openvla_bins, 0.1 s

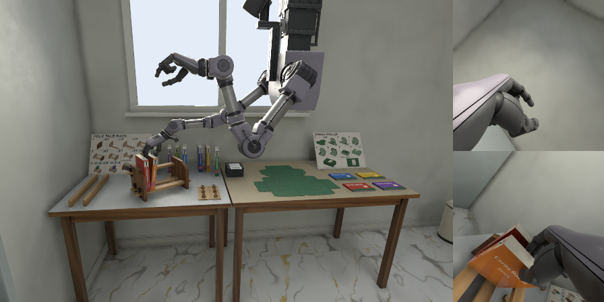R -436 34 1389, -32 88 36, -75 -1 -66, 24, tips 15 27 124, 22 67 125, 5 67 125, -12 43 55, -28 40 50. L -230 -258 855, -78 62 1, 62 77 15, 12, tips 15 -27 124, 22 -65 126, 5 -43 74, -11 -40 66, -27 -38 59. Base. Camera 1438, 2 -96 -28

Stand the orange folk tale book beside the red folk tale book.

128 128 128 128 128 128 72 128 126 128 128 130 128 128 130 128 128 128 128 128 128 128 128 128 128 128 128 128 33 128 128 128 128 128 128 128 128 128 128 128 128 128 128 128 128 128 128
